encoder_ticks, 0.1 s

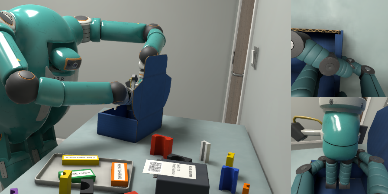R joints 64 40 -63 96 124 -28 19, 442 108 87, 1 96 -28, 99 3 13, 41, tips 0 -24 143, 12 31 146, -12 36 146. L joints 92 52 -85 105 89 -72 -16, 440 102 28, 2 -7 -100, -3 100 -7, 3, tips 0 11 144, 12 -9 144, -12 -9 143. Torso joints 474. Base. Camera 1014 -1120 393, -41 89 -21, 89 44 9
2770,2507,1334,3144,3457,1732,2263,41,0,-24,143,12,31,146,-12,36,146,3094,2639,1086,3245,3063,1225,1866,3,0,11,144,12,-9,144,-12,-9,143,474,0,0,2048

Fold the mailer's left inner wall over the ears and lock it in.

2756,2510,1334,3139,3462,1725,2261,57,0,-37,145,12,37,146,-12,38,146,3096,2640,1086,3246,3062,1225,1867,0,0,-7,135,12,10,134,-12,10,132,472,0,0,2048
